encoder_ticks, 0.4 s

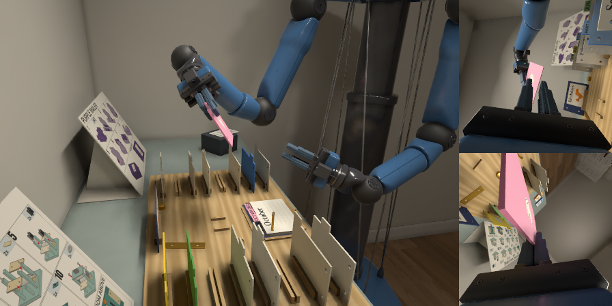R joints 32 20 110 66 -105 -14, 558 -284 315, 52 71 -47, -46 70 55, 6. L joints -28 -4 83 124 -57 -38, 407 -137 195, 21 -90 37, 23 -32 -92, 16. Torso joints 707. Base. Camera 1171 103 489, -82 -45 -36, -49 87 1
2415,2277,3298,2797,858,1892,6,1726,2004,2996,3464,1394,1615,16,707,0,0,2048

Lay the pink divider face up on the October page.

2311,2277,3310,2872,901,2089,0,1779,2087,2978,3470,1281,1613,16,707,0,0,2048
